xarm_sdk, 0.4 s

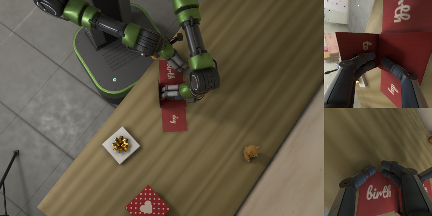R 446 78 21, 58 38 -72, 82 -31 48, 11, tips 0 -13 144, 12 15 146, -12 15 147. L 524 -46 36, -44 -60 -67, 40 53 -74, 13, tips 0 16 145, 12 -15 146, -12 -15 146. Base. Camera 820 -271 1281, -21 14 -97, 54 84 1
right.set_servo_cartesian([446.1, 78.4, 20.6, 146.1, -29.6, 87.4])
right.set_gripper_position(73)
right.move_thumb(0.0, -12.6, 144.4)
right.move_index(11.5, 15.1, 146.2)
right.move_middle(-11.5, 15.4, 146.5)
left.set_servo_cartesian([523.8, -46.1, 35.9, -131.9, 0.3, 143.2])
left.set_gripper_position(88)
left.move_thumb(0.0, 15.5, 145.1)
left.move_index(11.5, -14.6, 146.3)
left.move_middle(-11.5, -14.6, 146.3)
base.move(0.0, 0.0, 0.0)

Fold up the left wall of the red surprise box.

right.set_servo_cartesian([398.6, 26.5, 18.5, 145.3, -21.6, 105.8])
right.set_gripper_position(127)
right.move_thumb(0.0, -21.1, 146.6)
right.move_index(11.5, 15.7, 146.7)
right.move_middle(-11.5, 15.7, 146.7)
left.set_servo_cartesian([522.6, -45.2, 33.0, -132.0, 0.2, 143.2])
left.set_gripper_position(176)
left.move_thumb(0.0, 28.4, 148.9)
left.move_index(11.5, -15.5, 146.8)
left.move_middle(-11.5, -15.5, 146.8)
